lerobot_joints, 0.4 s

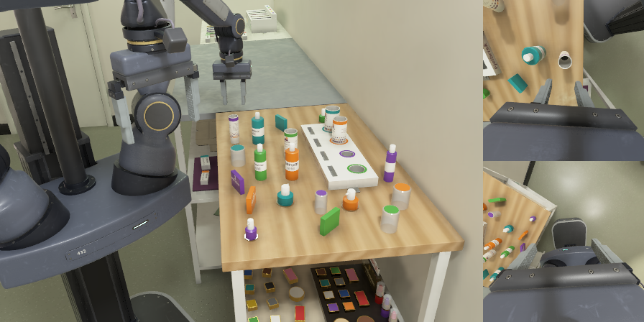R joints -48 30 1 73 -13 92 50, 373 56 310, 0 0 -100, 0 -100 0, 110. L joints 68 -9 -37 115 0 53 -151, -23 512 124, 0 0 -100, -73 -69 0, 45. Torso joints 503. Base. Camera 925 -224 564, -69 54 -48, 64 76 -5
{"right_j1.pos": -48.2, "right_j2.pos": 29.9, "right_j3.pos": 0.6, "right_j4.pos": 73.5, "right_j5.pos": -13.4, "right_j6.pos": 92.0, "right_j7.pos": 50.1, "right_grip.pos": 100, "left_j1.pos": 67.6, "left_j2.pos": -9.0, "left_j3.pos": -36.9, "left_j4.pos": 114.5, "left_j5.pos": -0.2, "left_j6.pos": 53.5, "left_j7.pos": -151.5, "left_grip.pos": 41, "t1.pos": 503.1, "forward.pos": 0.0, "left.pos": 0.0, "turn_left.pos": 0.0}

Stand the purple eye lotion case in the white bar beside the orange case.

{"right_j1.pos": -48.2, "right_j2.pos": 29.9, "right_j3.pos": 0.6, "right_j4.pos": 73.5, "right_j5.pos": -13.4, "right_j6.pos": 92.1, "right_j7.pos": 50.1, "right_grip.pos": 100, "left_j1.pos": 66.8, "left_j2.pos": -11.5, "left_j3.pos": -33.2, "left_j4.pos": 121.6, "left_j5.pos": -3.4, "left_j6.pos": 48.6, "left_j7.pos": -145.7, "left_grip.pos": 41, "t1.pos": 503.1, "forward.pos": 0.0, "left.pos": 0.0, "turn_left.pos": 0.0}
